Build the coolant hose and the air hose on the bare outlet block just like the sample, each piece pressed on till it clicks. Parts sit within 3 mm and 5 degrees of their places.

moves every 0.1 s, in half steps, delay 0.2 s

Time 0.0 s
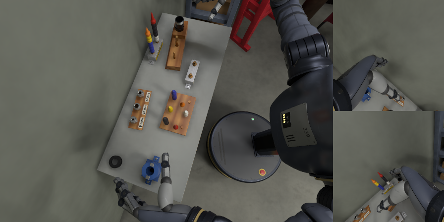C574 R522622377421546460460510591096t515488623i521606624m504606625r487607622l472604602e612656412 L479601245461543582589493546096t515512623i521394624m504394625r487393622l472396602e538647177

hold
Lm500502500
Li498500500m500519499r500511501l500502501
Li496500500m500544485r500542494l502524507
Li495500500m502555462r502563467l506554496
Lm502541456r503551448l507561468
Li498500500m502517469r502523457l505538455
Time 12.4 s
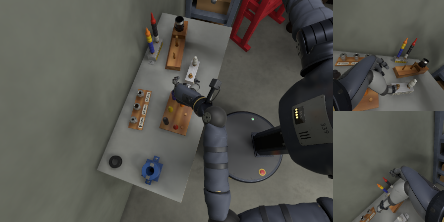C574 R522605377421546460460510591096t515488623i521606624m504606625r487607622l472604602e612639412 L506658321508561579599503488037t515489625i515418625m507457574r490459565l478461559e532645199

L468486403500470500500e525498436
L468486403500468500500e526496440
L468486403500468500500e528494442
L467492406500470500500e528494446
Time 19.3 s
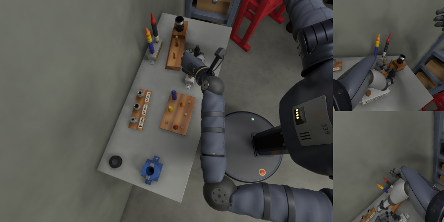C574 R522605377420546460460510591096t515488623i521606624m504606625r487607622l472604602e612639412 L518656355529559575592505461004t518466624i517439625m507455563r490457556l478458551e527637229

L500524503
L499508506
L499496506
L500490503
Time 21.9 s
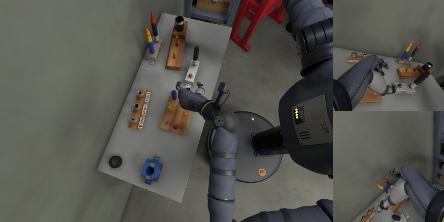C574 R522605377421546460460510591096t515488623i521606624m504606625r487607622l472604602e612639411 L509657315499560580600503499036t515488624i515418626m506456574r490459566l479461560e532643197

L487528408498468501500e533520442
L487532410500468500500e536522445
L487536410499468498500e538524449
L486540413499470498500e541524452
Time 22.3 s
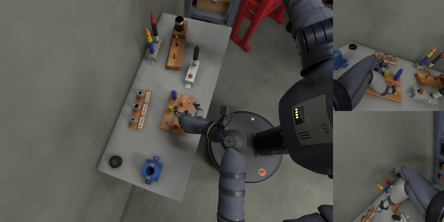C574 R522605377421546460460510591096t515488623i521606624m504606625r487607622l472604602e612639411 L505662295480560577597503523036t515488624i515418626m506456574r490460566l479461560e539647184

L487542418500472500500e542520456
L490540431500476500500e538518464
L491532448498480501500e528514475
L495520471
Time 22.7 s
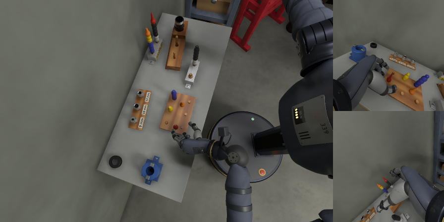C574 R522605377421546460460510591096t515488623i521606624m504606625r487607622l472604602e612639412 L502671277465561571591502542036t515488624i515418626m506456574r490460566l479461560e548652174

L498508491
hold
hold
L493508513t500496500i500504500
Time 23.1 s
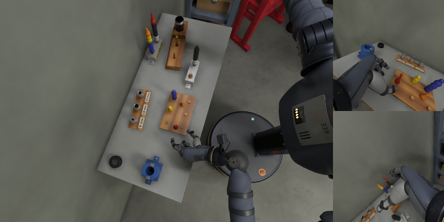C574 R522605377421546460460510591096t515488623i521606624m504606625r487607622l472604602e612639411 L501674273461561569588503547036t515488624i515418626m506456574r490460566l479461560e550653172

L486518527t500495500
L484522531i500505500
L484522528t500496500i500505500
L487520526t500496500i500505500
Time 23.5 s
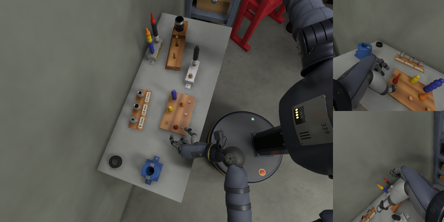C574 R522605377421546460460510591096t515488623i521606624m504606625r487607622l472604602e612639411 L499677277461561569588503547030t515484624i515422626m506456574r490460566l479461560e548655177

L489516522t500496500i500506500e488506523
L491512515t500496500i500506500
L493506511t500496500i500506500
L497504505t500496500i500506500
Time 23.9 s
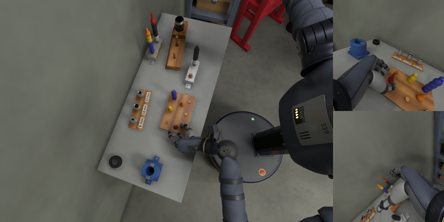C574 R522605377421546460460510591096t515488623i521606624m504606625r487607622l472604602e612639412 L496680282461561569588503547023t515480624i515429626m506456574r490460566l479461560e546657181

Lt500496500i500506500
Lt500496500i500506500
Lt499495500i500506500
Lt499495500i500506500
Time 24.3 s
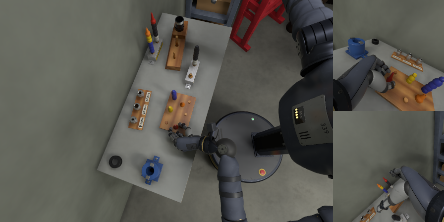C574 R522605377421546460460510591096t515488623i521606624m504606625r487607622l472604602e612639412 L496681283461561569588503547014t516475624i516436626m506456574r490460566l479461560e546657182

Lt500495500i501506500
Lt500495500i501507500
Lt500495500i501507500
Lt500495500i501506499
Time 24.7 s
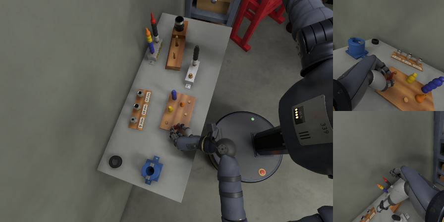C574 R522605377421546460460510591096t515488623i521606624m504606625r487607622l472604602e612639412 L496681283461561569588503547005t515469625i516443626m506456574r490460566l479461560e546657182

Lt500497499
Lt501491497i501510496m500500498r500500498l500499498
L500498500t501486495i502514494m500500497r500500497l501500497
L500484500t501485495i502515494m500500497l501500497
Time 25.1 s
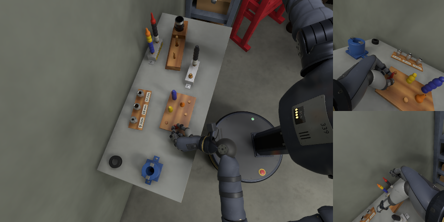C574 R522605377421546460460510591096t515488623i521606624m504606625r487607622l472604602e612639412 L496681283461561569588503547002t515468625i517446626m506456574r490460566l479461559e546657182

L501466502t502484495m500500497r500500497l501500497
L504446512500504500500m500500497r500500497
L507436528500510500500i503515494m500500497l500500498e471468515
L513438551500518500500m500500497r500500497l500500498e466464528
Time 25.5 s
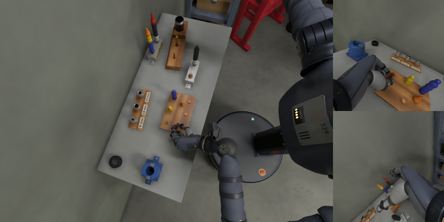C574 R522605377421546460460510591096t515488623i521606624m504606625r487607622l472604602e612639412 L496674284462561570589503546001t514467624i516446626m506456570r490460562l479461556e544655183

L518448570500526500500e466470538
L523454582500530500500m500500497r500499497l500499498e466474548
L522456585500530500500e466474550
L522454585502530499500m500500497r500499498l500499498e469470551
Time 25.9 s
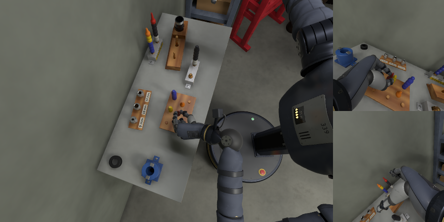C574 R522606377421546460460510591096t515488623i521606624m504606625r487607622l472604602e612639411 L500662299475561575596503529001t514467624i518446626m506456566r490460559l479460553e537648191

L523456582502530499500e472468551
L523456582500530500500e474466554
L524458584500530500500t504485496m500499499r500499499l500499499e477466557
L522456585500530500500e478462556
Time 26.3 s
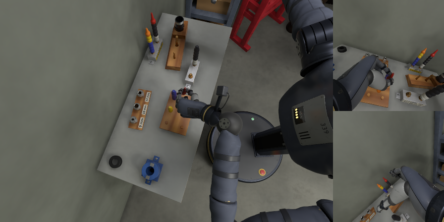C574 R522605377421546460460510591096t515488623i521606624m504606625r487607622l472604602e612639412 L506652317493561579600503507001t514467624i518446626m506456564r490459557l478459551e530641203

L522456585500530500500e481462556
L522456585500530500500r499499499e485462561
L521456583500530500500e489462563
L523456582501530502500e492454560
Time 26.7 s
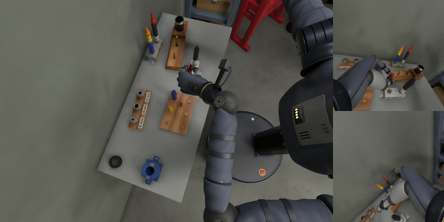C574 R522605377421546460460510591096t515488623i521606624m504606625r487607622l472604602e612639412 L512643337512561578599502483001t515467624i518446626m506455563r490458556l478459551e526633216

L522462578501528502500e494432556
L516484561500522500500e497436541
L510502541502514499500e500456526
L502508519502506499500e500480510
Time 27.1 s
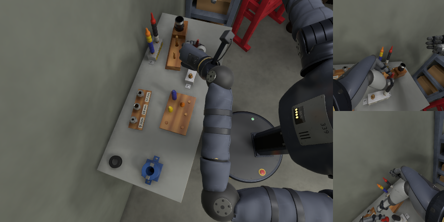C574 R522605378421546460460510591096t515488623i521606624m504606625r487607622l472604602e612639412 L517636353527561574593503463001t515467624i518446626m506455563r490457556l478458551e525620228

L500504503500502500500
Lt504485495
hold
Lt505484494i502516493
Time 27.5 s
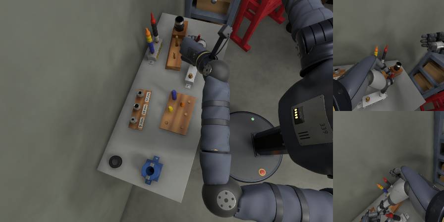C574 R522605377421546460460510591096t515488623i521606624m504606625r487607622l472604602e612639412 L518637356530561573592502461001t515467624i518446626m506455563r490457556l478458551e525617230

L500506500t505483494i502518493
L500514500
L500516500i497519491
L502516499t505484494i493519490
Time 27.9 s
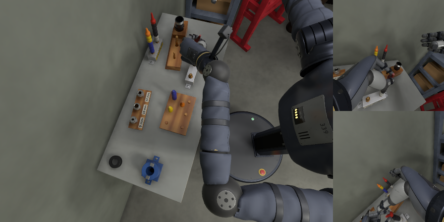C574 R522605377421546460460510591096t515488623i521606624m504606625r487607622l472604602e612639412 L518638356530561573592502461000t515465624i527448626m506455563r490457556l478458551e525618230

L502516499t508484494
L499516498i501518492
L499516498i501515494
L499518498
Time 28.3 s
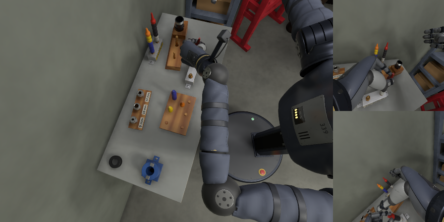C574 R522605377421546460460510591096t515488623i521606624m504606625r487607622l472604602e612639412 L518642356530561573592503461002t518468624i516448625m506455563r490457556l478458551e525621230

L502522499
L502524499t501482494
L502530499
L502534499t497484495i503518493
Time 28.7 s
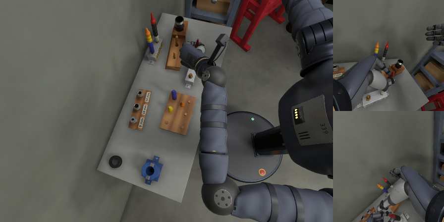C574 R522605377421546460460510591096t515488623i521606624m504606625r487607622l472604602e612639412 L517645355530560574592503461001t522466624i516446626m506455563r490457556l478458551e525624230

Lt494484495i503519492
hold
L503510503e500490503
L502492506
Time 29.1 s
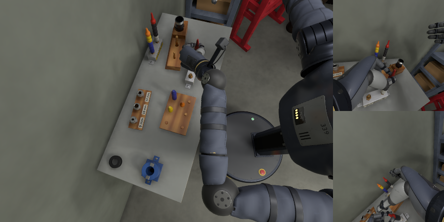C574 R522605377421546460460510591096t515488623i521606624m504606625r487607622l472604602e612639412 L517646355529560574592504461002t525467624i522445627m506455563r490457556l478458551e525626229

L503482507
L503478503t497483494
L500482500t503483494
L497488497t508483494
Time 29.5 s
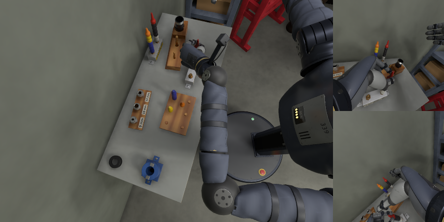C574 R522606378421546460460510591096t515488623i521606624m504606625r487607622l472604602e612639412 L518644356530561573592502461000t515465624i523448626m506455563r490457556l478458551e525622230

hold
hold
Lt502489496i497512494
L495498494t500497499i499504498
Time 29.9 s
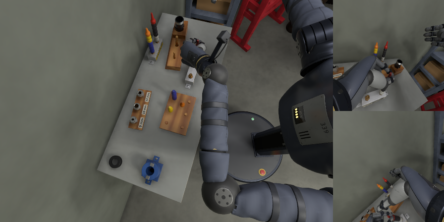C574 R522605378421546460460510591096t515488623i521606624m504606625r487607622l472604602e612639412 L518643356530561573592502460000t520462623i522451625m506455563r490457556l478458551e525621231

L497502493t499502500i501499500
L497504493t499503500i503498500
L495502491t499504500i501497500
L493500488t499504500i501497500
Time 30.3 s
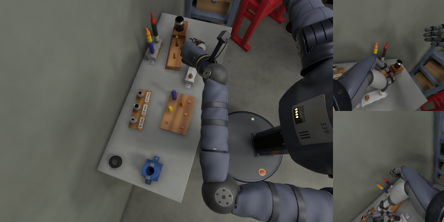C574 R522605378421546460460510591096t515488623i521606624m504606625r487607622l472604602e612639412 L518643356530561573592503460000t520464623i522448625m506455563r490457556l478458551e525622230

L487486472500498500500t497514501i500484500m500501505r500500503l500501504
L481476451500496500500t495524500i497473499m500500506r500501504l500501503
L471490429500490500500t496522500i495472499m500500506r500502507l501502505e497492436
L465512415500484500500t498510500i496485500m500500506r500501504l500500503e501512425
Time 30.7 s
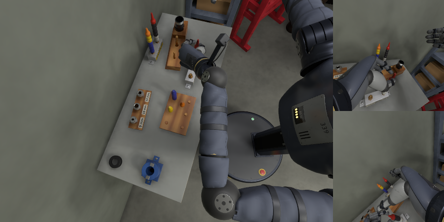C574 R522606378421546460460510591096t515488623i521606624m504606625r487607622l472604602e612639412 L515640350528561574593502462019t518479624i522432625m506456567r490458558l478459553e524620225

L464532414502480499500i495496500m500501505r500499503l500499503e506528421
L462542415502478499500i497501501r500500502l500500503e512542426
L463546416500478500500r500500502l501500502e516542428
L465546415500476500500i499500500m500500501e520540432
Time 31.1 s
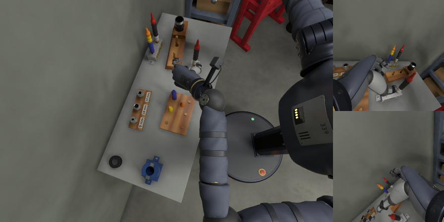C574 R522605377421546460460510591096t515488623i521606624m504606625r487607622l472604602e612639412 L507646332517560578597502476037t516489624i516417625m506456573r490458563l478459557e526626208

L465548415500476500500t499500500r500501501l501501501e524542434
L463544419500478500500r500501501l500501501e526538440
L469540430500480500500e525532449
L476530445500484500500r500500501e521522462
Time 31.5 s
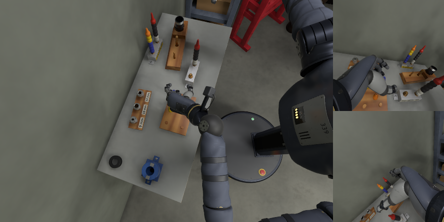C574 R522605377421546460460510591096t515488623i521606624m504606625r487607622l472604602e612639412 L498656313503560580600503494037t515489624i515418625m506456574r490459565l479461559e531635193

L486518470500490500500
L495506491
L500500500l501500500
hold
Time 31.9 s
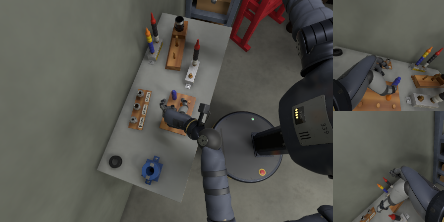C574 R522605377421546460460510591096t515488623i521606624m504606625r487607622l472604602e612639412 L495660305497560580600503502037t515489624i515418625m506456574r490460566l478461559e534638188

L500500503t500496500i500504500
L500508513t500495500i500505500
L500518528i500505500
L500522536t500496500i500505500
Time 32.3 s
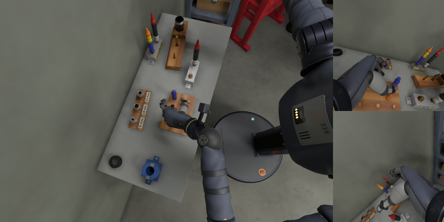C574 R522605377421546460460510591096t515488623i521606624m504606625r487607622l472604602e612639412 L494661306497560580600503502034t515487624i515420625m506456574r490459566l479461559e534638188

L499522534t500496500i500505500
L498520530i500505500
L499516524t500496500i500504500e496510524
L500512516t500496500i500504500e495502517
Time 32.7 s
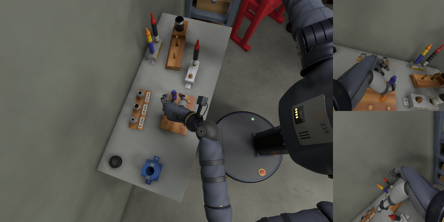C574 R522605378421546460460510591096t515488623i521606624m504606625r487607622l472604602e612639412 L494666314497560580600503502025t515481624i515426625m506456574r490459566l479461559e532643197

L502508512t500496500i500504500
Lt500496500i500504500
Lt500496500i500504500
Lt500496500i500504500
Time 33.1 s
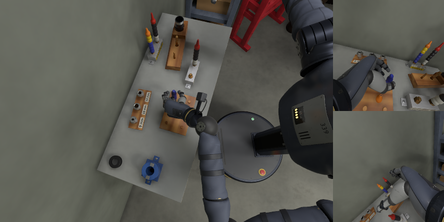C574 R522605378421546460460510591096t515488623i521606624m504606625r487607622l472604602e612639412 L494668317497560580600503502018t515477624i515431625m506456574r490459566l479461559e532644199

Lt500496500i500505500
Lt500496500i500505500
Lt500496500i500505500
Lt500496500i500505500
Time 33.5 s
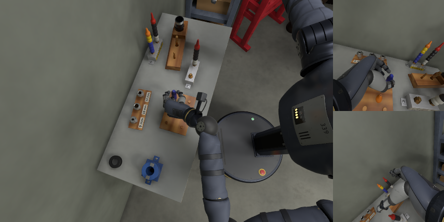C574 R522605377421546460460510591096t515488623i521606624m504606625r487607622l472604602e612639412 L494668317497560580600503502011t515472624i516436625m506456574r490459566l479461559e532644199

Lt500496500i501505500
Lt500496500i501505500
L500498500t500495500i501505500
L500484500t500497499i500503499
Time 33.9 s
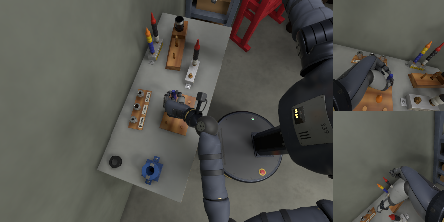C574 R522605377421546460460510591096t515488623i521606624m504606625r487607622l472604602e612639412 L494668317497560580600503502005t515468624i516441626m506456574r490459566l479461559e532644199

L503466503500502500500t501492497i501508496m500500498r500500498l500500499
L511446514500506500500t501487495i502513494m500500497r500500497l500500497
L521436529500512500500t501486495i502513495m500500497l501500497e483456517
L536446551500520500500m500500497r500500497e481456531
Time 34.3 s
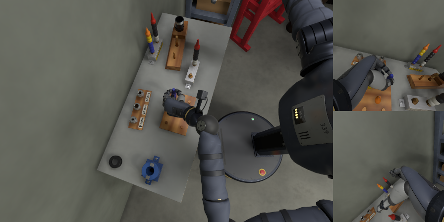C574 R522605377421546460460510591096t515488623i521606624m504606625r487607622l472604602e612639412 L495661318498560580600503500002t515467624i516443625m506456573r490459564l479461558e530640200

L550464568500528500500m500500497r500500497l501499498e483464542
L555472574500532500500m500500497l500500498e485468548
L552476571500530500500m500500497r500500497l500500498e488472548
L541494554500522500500m500500497l500500498e493486542
